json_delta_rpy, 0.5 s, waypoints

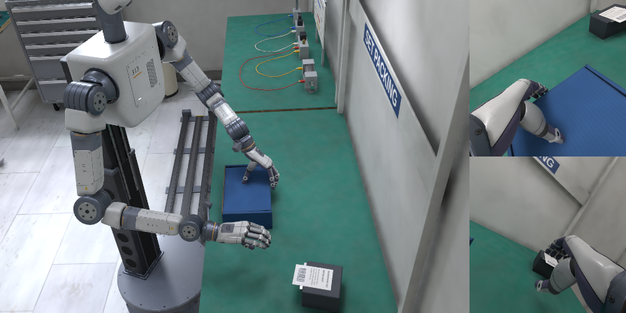R 598 -215 914, 66 22 -72, 72 11 69, 62, tips 15 8 125, 21 85 125, 4 86 125, -12 86 121, -27 88 109. L 488 75 888, -5 -28 -96, -97 -20 11, 96, tips 16 9 124, 21 -102 125, 4 -102 126, -12 -101 122, -27 -101 104. Base. Camera 994 -1134 2064, -35 70 -62, 92 39 -7

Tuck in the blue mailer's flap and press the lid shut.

{"right": {"position": {"x": 85.7, "y": -55.7, "z": -26.1}, "rotation": {"roll": -2.1, "pitch": -11.6, "yaw": -4.9}, "thumb": {"thumb_x": 0.2, "thumb_y": -0.2, "thumb_z": 0.1}, "index": {"index_x": 0.0, "index_y": 0.8, "index_z": -0.2}, "middle": {"middle_x": 0.0, "middle_y": 0.5, "middle_z": 0.0}, "ring": {"ring_x": 0.0, "ring_y": 0.2, "ring_z": 0.0}, "little": {"little_x": -0.3, "little_y": -0.3, "little_z": 0.0}}, "left": {"position": {"x": 0.2, "y": -0.4, "z": -2.5}, "rotation": {"roll": 0.1, "pitch": -0.2, "yaw": 0.2}, "grip": 0.96, "thumb": {"thumb_x": 0.6, "thumb_y": -2.7, "thumb_z": 1.2}, "index": {"index_x": 0.0, "index_y": -0.1, "index_z": 0.7}, "middle": {"middle_x": 0.0, "middle_y": 0.1, "middle_z": -0.4}, "ring": {"ring_x": 0.1, "ring_y": -0.2, "ring_z": 0.0}, "little": {"little_x": 0.0, "little_y": -0.2, "little_z": -0.1}}, "base": {"forward": 0.0, "left": 0.1, "turn_left": 0.0}}
